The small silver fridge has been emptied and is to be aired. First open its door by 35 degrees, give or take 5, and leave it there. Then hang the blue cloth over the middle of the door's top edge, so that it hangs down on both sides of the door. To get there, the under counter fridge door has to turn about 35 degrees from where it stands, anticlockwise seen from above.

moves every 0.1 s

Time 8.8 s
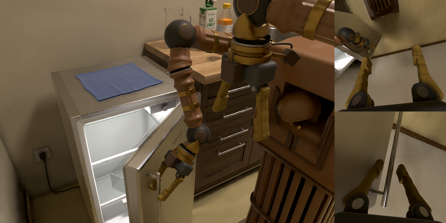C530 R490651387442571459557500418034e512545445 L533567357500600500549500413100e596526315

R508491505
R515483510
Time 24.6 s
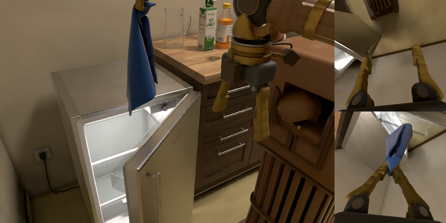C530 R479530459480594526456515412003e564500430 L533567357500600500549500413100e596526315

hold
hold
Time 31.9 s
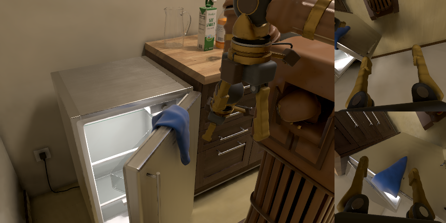C530 R537618433496584554456547423100e553502435 L533567357500600500549500413100e596526315

hold
hold
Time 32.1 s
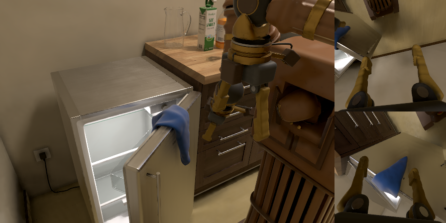C530 R537618433496584554456547423100e553502435 L533567357500600500549500413100e596526315

hold
hold
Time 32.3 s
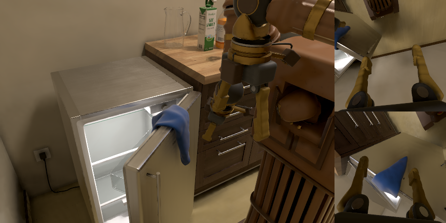C530 R537618433496584554456547424100e553502435 L533567357500600500549500413100e596526315

hold
hold
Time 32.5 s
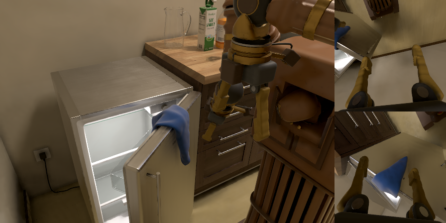C530 R537618433496584554456547424100e553502435 L533567357500600500549500413100e596526315

hold
hold
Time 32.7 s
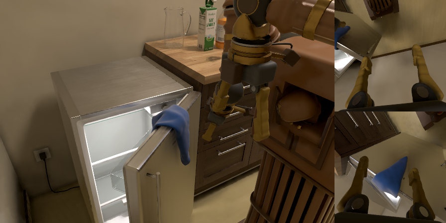C530 R537618433496584554456547424100e553502435 L533567357500600500549500413100e596526315

done
